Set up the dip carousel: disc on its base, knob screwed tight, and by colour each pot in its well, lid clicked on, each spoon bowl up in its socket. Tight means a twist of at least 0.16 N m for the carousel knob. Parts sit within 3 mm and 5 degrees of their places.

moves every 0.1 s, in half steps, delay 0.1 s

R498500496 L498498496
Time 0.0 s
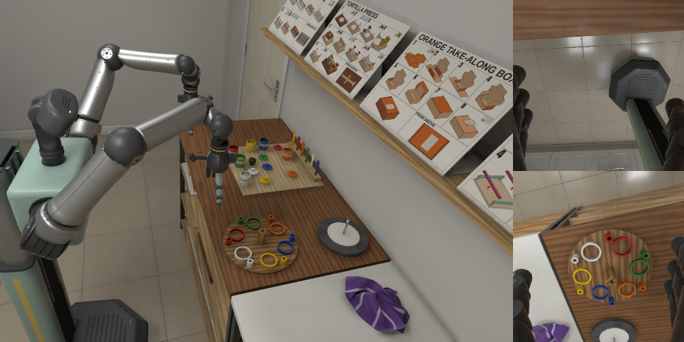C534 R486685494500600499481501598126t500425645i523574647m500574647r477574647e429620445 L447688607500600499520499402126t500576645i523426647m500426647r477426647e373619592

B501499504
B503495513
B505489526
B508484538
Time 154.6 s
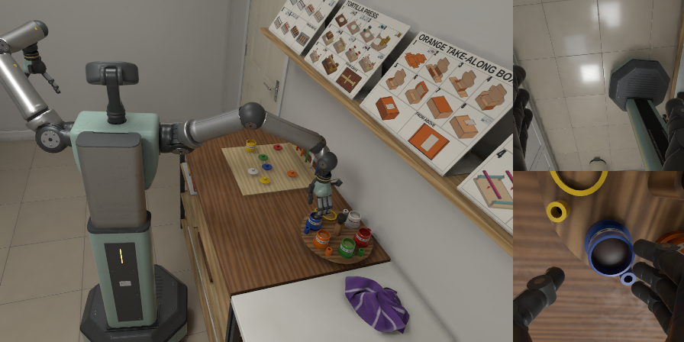C534 R589736538501600497541497409065t500458645i523540647m500541647r477540647e511640543 L266688648501600500599499516126t500576645i523426647m500426647r477426647e277619574

R454488587r500501500
R451492597i500501500
R451496599502500502500
R453498599
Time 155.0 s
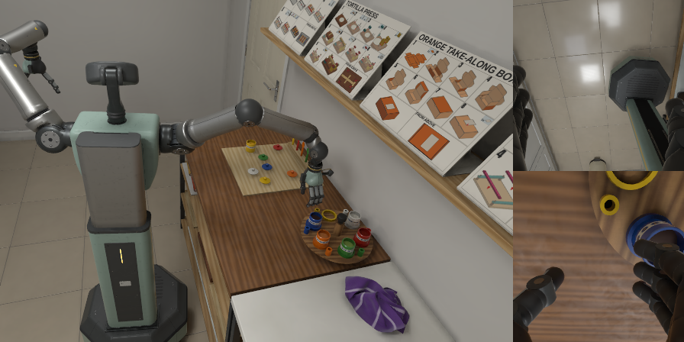C534 R581735555501600497541497409066t500457645i523541647m500541647r477541647e507636542 L266688648500600500599500516126t500576645i523426647m500426647r477426647e277619574

R453500599
R453500599e503498512
R451498597
R451498599
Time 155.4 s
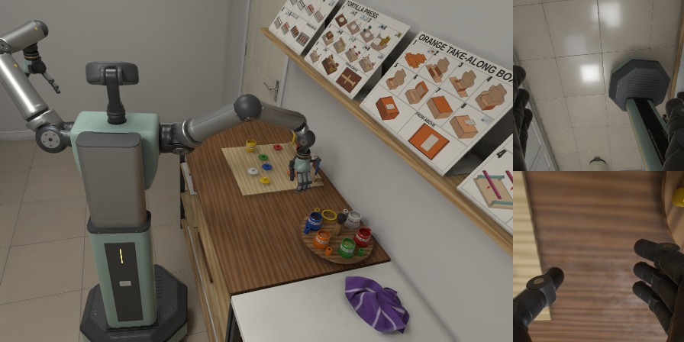C534 R571735578500600497541497409067t500457645i523541647m500541647r477541647e507633545 L266688648500600500599500516126t500576645i523426647m500426647r477426647e277619574

R451498599
R453498597
R451500599
R451500599e525522534
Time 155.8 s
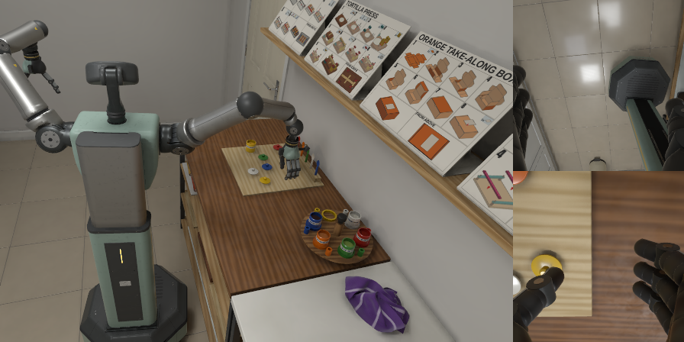C534 R560735600500600497541497409067t500457645i523541647m500541647r477541647e509633552 L266688648500600500599500516126t500576645i523426647m500426647r477426647e277619574

R451498597e528526538
R453498597502500502500
R453498599
R451498599e506506570
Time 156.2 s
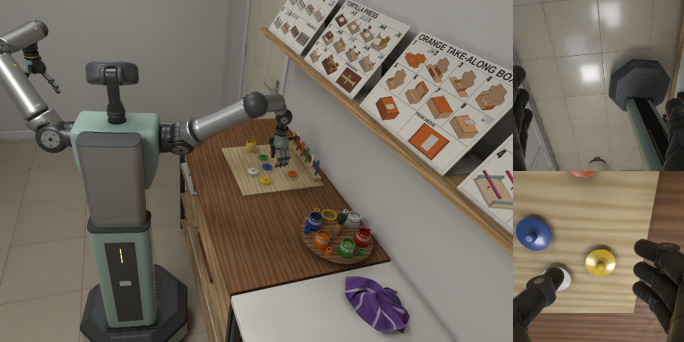C534 R550735622500600498541498409067t500457645i523541647m500541647r477541647e514637562 L266688648500600500599500516126t500576645i523426647m500426647r477426647e277619574

R449500599e503506574
R449500597
R451498597
R453496597
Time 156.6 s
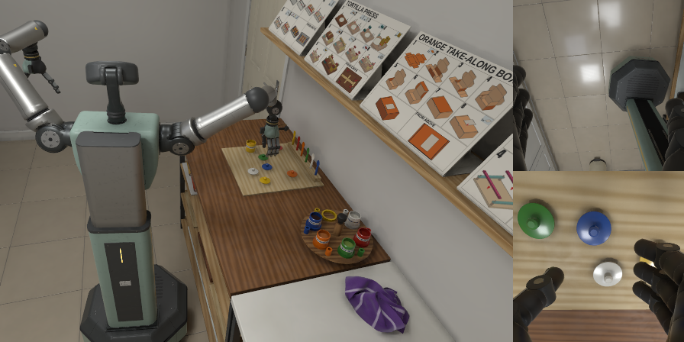C534 R539735644500600497541498409067t500457645i523541647m500541647r477541647e515639578 L266688648500600500599500516126t500576645i523426647m500426647r477426647e277619574

R453498597
R451500597
R453506597504500502500
R454512593
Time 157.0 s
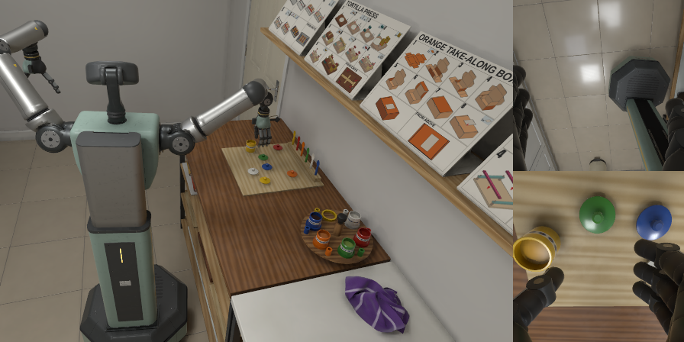C534 R530735666500600497541497409067t500457645i523541647m500541647r477541647e511641597 L266688648500600500599500516126t500576645i523426647m500426647r477426647e277619574

R462520572e474522571
R474528547
R488522521
R496508504
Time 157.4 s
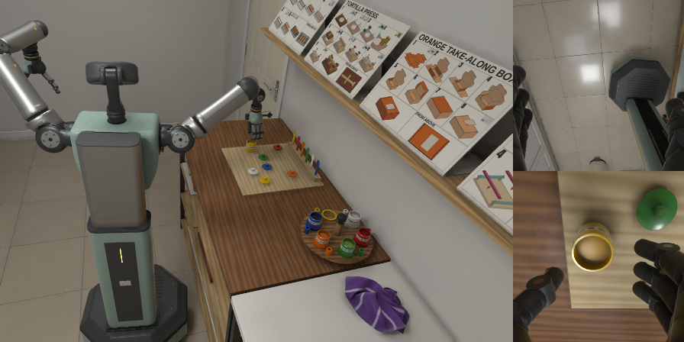C534 R522740683500600498541498409067t500457645i523541647m500541647r477541647e505644612 L266688648501600500599499516126t500576645i523426647m500426647r477426647e277619574

hold
hold
R500500498
R498512498
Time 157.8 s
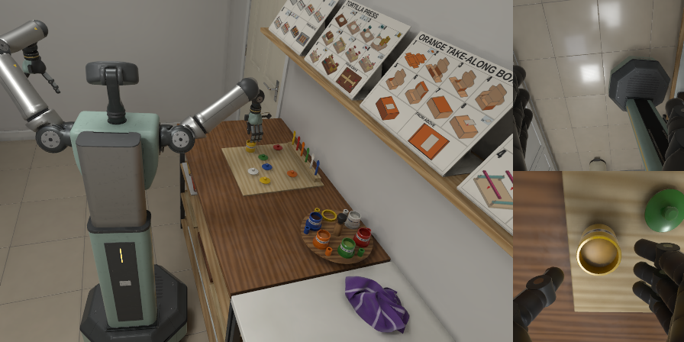C534 R521741684500600499541499409067t500457645i523541647m500541647r477541647e505645613 L266687648500600500599499516126t500576645i523426647m500426647r477426647e277619574

R496526498t500502500i500498500m500498500r500498500
R498542496500500498500t500505500i500495500m500495500r500495500
R498548496
R498538498t500505500i500495500m500495500r500495500
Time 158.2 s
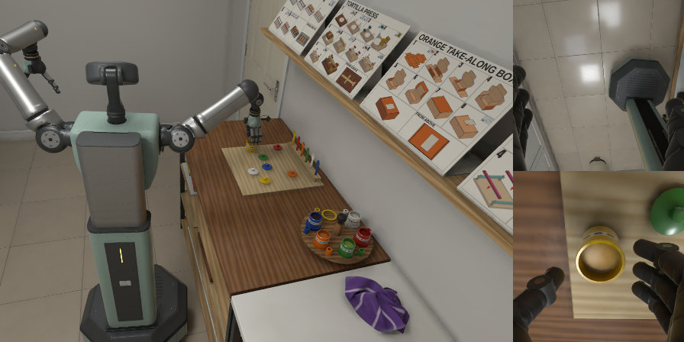C534 R521747684500600499541499409064t500459645i523540647m500540647r477540647e506648614 L266688648501600500599499516126t500576645i523426647m500426647r477426647e277619574

R498524498500500500500t500505500i500495500m500495500r500495500
R498512496t500505500i500495500m500495500r500495500
Rt500505500i500495500m500495500r500495500
Rt500505500i500495500m500501500r500495500
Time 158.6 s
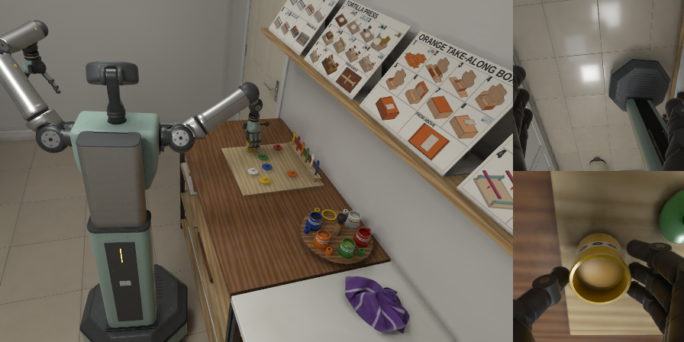C534 R521754684500600498541498409053t500464645i523534647m500535647r477534647e507651615 L266688648500600500599499516126t500576645i523426647m500426647r477426647e277619574

Rt500500501i500495500m500501500r500495500
Rt500499500i500495500r500495500
Ri500495500r500495500
Ri500495500r500495500
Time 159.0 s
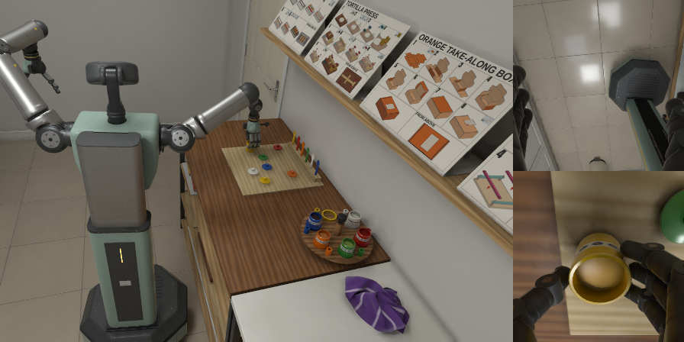C534 R521754684500600498541498409052t500465645i523528647m500535647r477528647e507651615 L266688648501600500599499516126t500576645i523426647m500426647r477426647e277619574

Ri500500499r500495500
Ri500501500r500495500
Rr500495500
Rt500502500i500499500m500499500r500499500
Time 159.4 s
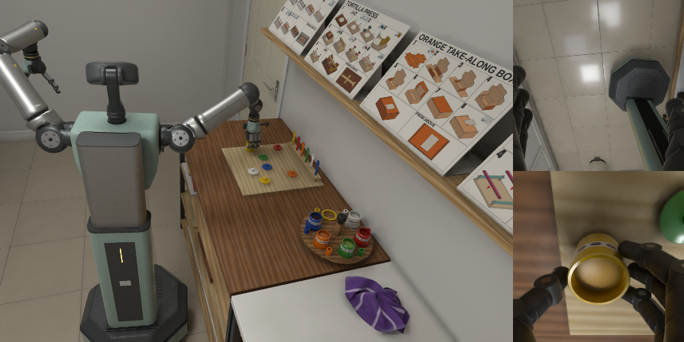C534 R521754684500600498541498409053t500464645i523527646m500535647r477523647e507651615 L266688648501600500599499516126t500576645i523426647m500426647r477426647e277619574

Rt500509499i500495499m500495499r500497499
R500494498t500515497i500493498m500492499r500494498
R503478492t500516496i500492498m500492499r500492497
R510460483t500516496i500491498m500491499r500490497
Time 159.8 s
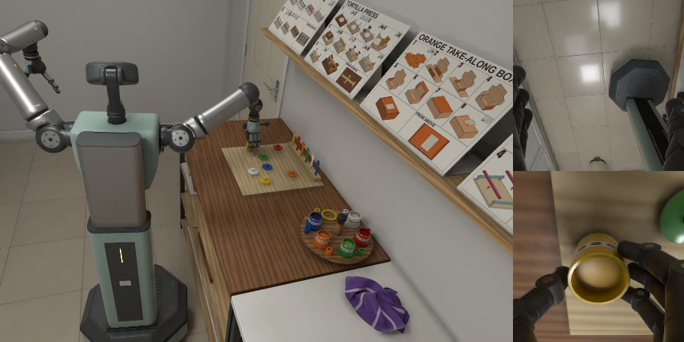C534 R521754684500600498541498409049t500467645i523526646m500533646r477522647e507650615 L266688648501600500599499516126t500576645i523426647m500426647r477426647e277619574

R526450457
R544450430
R556460414
R562470408
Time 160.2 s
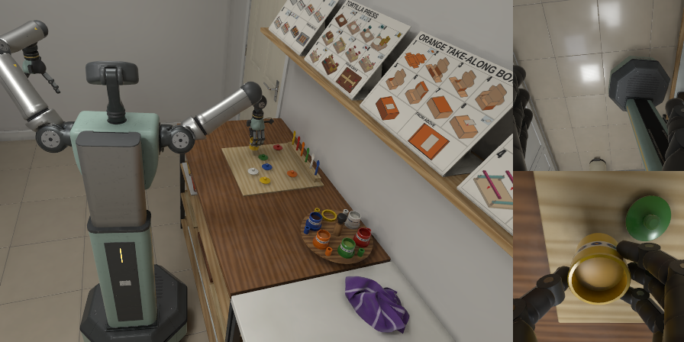C534 R526745675500600499541499409048t500467645i523525646m500533647r477521646e511646606 L266688648501600500599499516126t500576645i523426647m500426647r477426647e277619574

R562478408
R560482406
R560482406498500498500
R560480406
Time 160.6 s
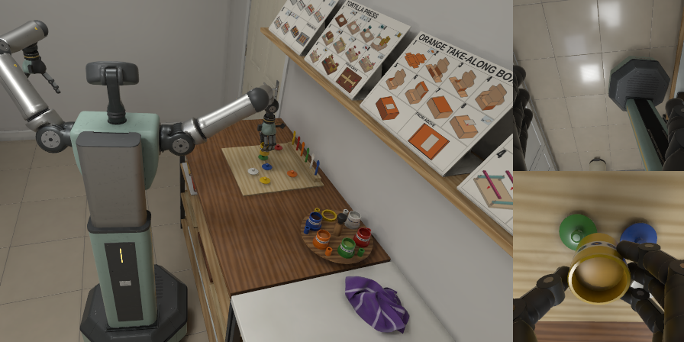C534 R540740655500600499541499409048t500467645i523525646m500533647r477521646e516645588 L266688648501600500599499516126t500576645i523426647m500426647r477426647e277619574

R560480406
R562480406
R562484406
R562484406
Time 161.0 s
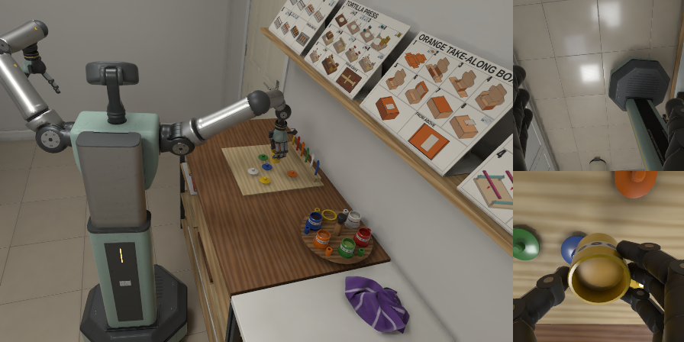C534 R553737635500600499541499409048t500467645i523525646m500533647r477521646e516641574 L266688648501600500599499516126t500576645i523426647m500426647r477426647e277619574

R560486406
R560488408e497496464
R562490406
R562490406
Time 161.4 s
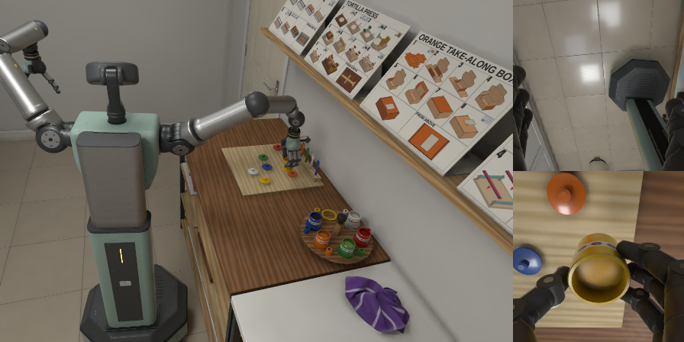C534 R567734615500600499541499409048t500467645i523525646m500533647r477521646e515639564 L266688648501600500599499516126t500576645i523426647m500426647r477426647e277619574

R562492406
R560494406
R560496406
R562496406
